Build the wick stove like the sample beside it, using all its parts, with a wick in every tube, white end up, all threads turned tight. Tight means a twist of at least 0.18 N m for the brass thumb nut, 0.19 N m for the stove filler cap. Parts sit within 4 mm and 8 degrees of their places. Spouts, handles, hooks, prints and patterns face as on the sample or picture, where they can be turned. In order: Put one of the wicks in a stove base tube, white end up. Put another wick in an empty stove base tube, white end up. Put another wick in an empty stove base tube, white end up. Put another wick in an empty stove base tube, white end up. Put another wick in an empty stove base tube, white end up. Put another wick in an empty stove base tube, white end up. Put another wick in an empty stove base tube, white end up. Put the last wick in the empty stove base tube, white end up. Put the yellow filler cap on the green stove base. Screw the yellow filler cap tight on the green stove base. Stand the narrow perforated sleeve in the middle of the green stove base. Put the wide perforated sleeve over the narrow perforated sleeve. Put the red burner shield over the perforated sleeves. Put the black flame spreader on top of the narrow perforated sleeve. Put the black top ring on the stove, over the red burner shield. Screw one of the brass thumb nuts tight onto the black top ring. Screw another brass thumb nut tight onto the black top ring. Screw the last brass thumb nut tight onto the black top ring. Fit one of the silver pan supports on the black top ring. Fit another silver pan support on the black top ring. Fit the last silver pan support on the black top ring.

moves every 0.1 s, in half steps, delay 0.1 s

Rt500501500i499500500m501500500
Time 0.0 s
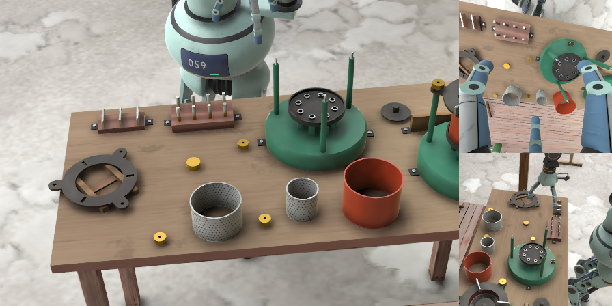C541 R497734633501600500596499470142t500418647i571541647m429541647e469650713

R495506504t500512500i490494500m510494500
R488518509
R485534514500502500500t500510499i491495499m509495499
R481548516t500507499i491495499m509495499
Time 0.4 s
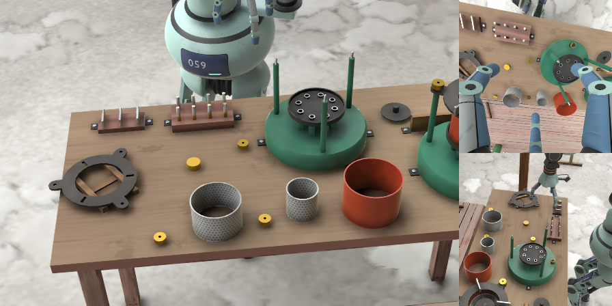C541 R495737634501600500595499470125t500429647i561535647m439535647e468650714

R480560517t500506500i490494500m510494500
R480568517500502500500t500505500i490494500m510494500
R478570516t500506500i489494500m511494500
R478572516t500507500i490494500m510494500
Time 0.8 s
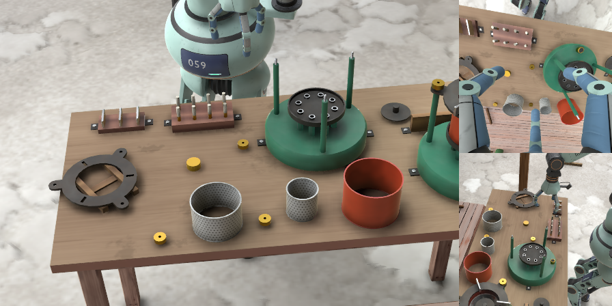C541 R491751638501600500595499469102t500437647i550529647m450529647e468650714

R480572517500502500500t500508500i490494500m510494500
R480570517t500509500i490494500m510494500
R480572517499502502500t500509500i490494500m510494500
R480572517t500509500i490494500m510494500
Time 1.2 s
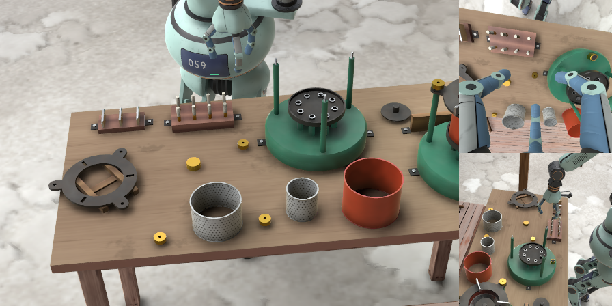C541 R486767642501600500595499468076t500448646i537521647m463521647e469651710

R482572517500502500500t500511500i489494500m511494500
R481574516t500512500i489494500m511494500
R482570514500502500500t500512500i489494500m511494500
R485566514t500512500i489494500m511494500
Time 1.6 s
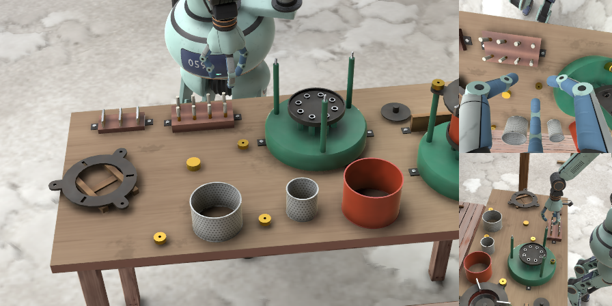C541 R482783645500600500594500466048t500461647i525514647m475514647e469653702

R486560512500502500500t500512500i490494500m510494500
R490548507t500512500i495497500m505497500
R494532505t500512500i496498500m504498500
R499514502t500502500i497498499m503498499
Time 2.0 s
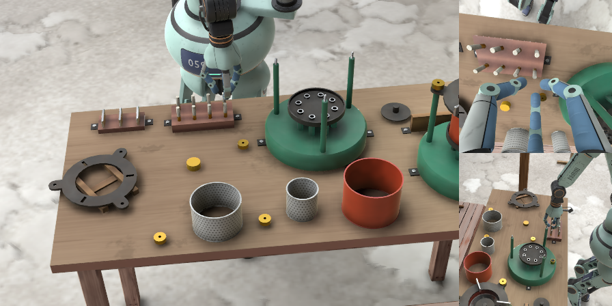C541 R479795648501600500594500465022t500477647i515509647m485509647e470657692

Rt500508496i486492493m514492493
Rt500505500i499500500m501500500
Rt500509497i491495495m509495495
R500500500t500512495i487492491m513492491
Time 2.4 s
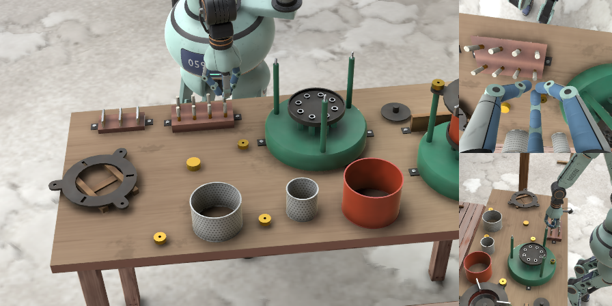C541 R479796648500600500594500465007t500485645i508505645m492505645e470658691

R499510502t500508496i490494493m510494493
R499522502t500499501i500501500m500501500
R499530502t500493503i508506503m492506503
R499532502t500493503i510507504m490507504
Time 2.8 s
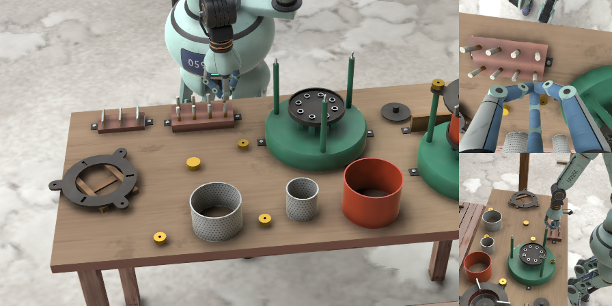C541 R479799648500600500594500465001t500489644i507503643m493503643e470659689

R500530500i508505503m492505503
R500528500i504503502m497503502
R500520500m499501501
R500508500499502502500
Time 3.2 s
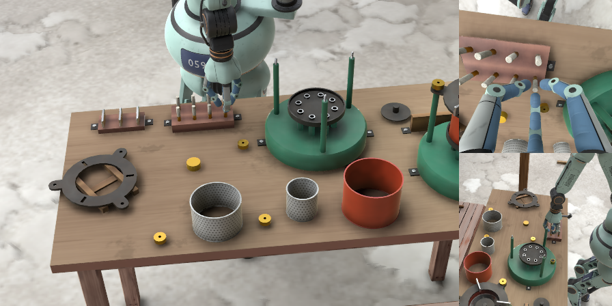C541 R479806648500600500594500465019t500483646i515509647m485509647e471663683

hold
R502498501500500500500
R500500500
hold
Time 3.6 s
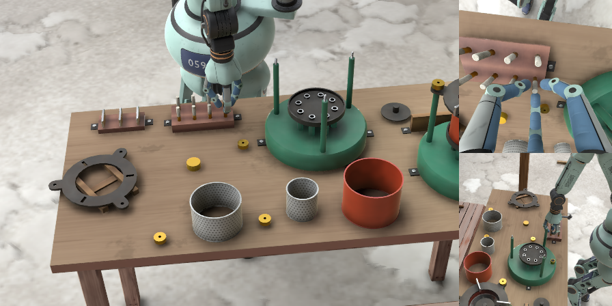C541 R479806648500600500594500465019t500483646i515509647m485509647e471663682

Rt500503500i497498500m504498500
Rt500505500i495497500m505497500
Rm505497500
Rt500505500i495497499m505497499
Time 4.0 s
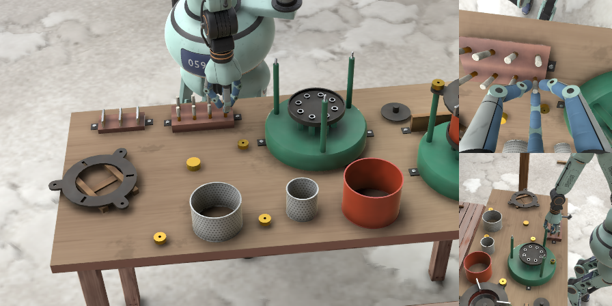C541 R479806648500600500594500465012t500486646i512507647m488507647e471663682

Rt500505500i495497499m505497499
Rt500503500i495497500m505497500
Rt500504497i494496496m507496496
Rt500510493i486492490m514492490
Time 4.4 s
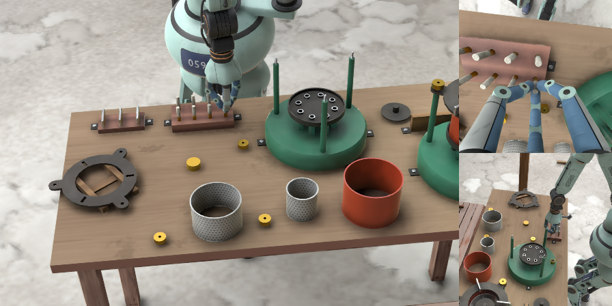C541 R479806648500600500593500465006t500489647i510505648m491505648e471663682

R500500500t500516490i480489485m520488484
R500482500m519489486
R500462500t500515492i482490487
R504446495
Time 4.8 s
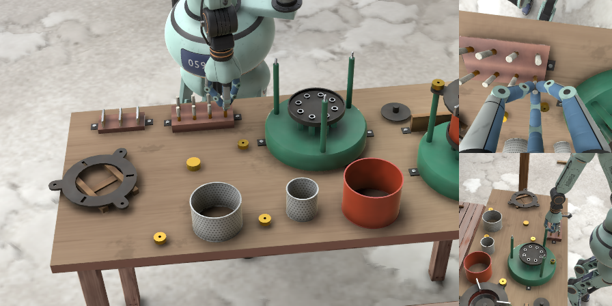C541 R479803648500600500593500464003t500490646i509505646m492504646e471662683

R512438487
R528438466500502500500
R543440447
R553450433500502500500
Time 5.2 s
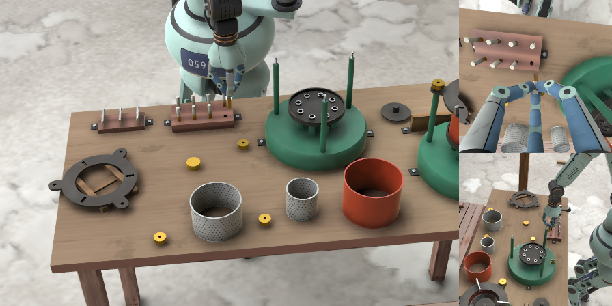C541 R483790643500600499593500464003t500490646i509505646m492504646e471657693

R560460427500504500500
R566466429
R569466435500502500500
R575466447
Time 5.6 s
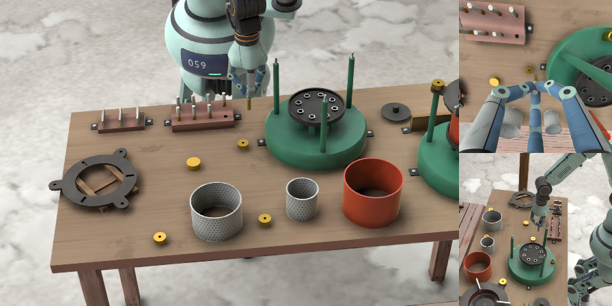C541 R497781627499600500593501462003t500490646i509505646m492504646e475659689

R583466457498502499500
R588466469498502499500
R593466483500502500500
R595470494500502500500
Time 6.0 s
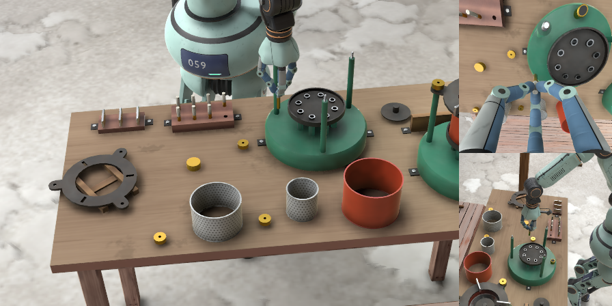C541 R515773619499600500592501461003t500490646i509505646m492504646e483663685

R597476501500502497500
R595496504500502497500
R588518503498504499500
R562540501
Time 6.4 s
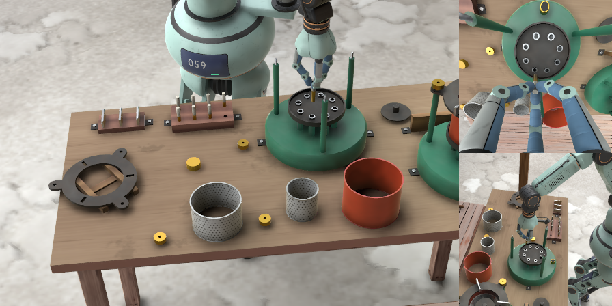C541 R537771619499600500591501459003t500490646i509505646m492504646e492666683

R528552499
R506538499m517489488
hold
hold
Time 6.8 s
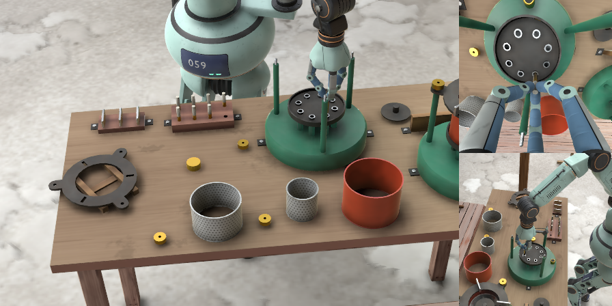C541 R543779619500600500591500458003t500490646i509505646m492504646e498671679

hold
R498504499
R500508497t500520488i476486482m524485481
R500512497t500521486i475485480m525484479
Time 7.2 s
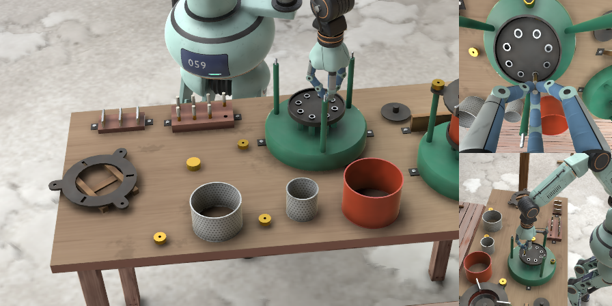C541 R542780619500600499591500458003t500490646i508505646m492504646e498671679

R500516500
R500524500
R500532500
R502538501
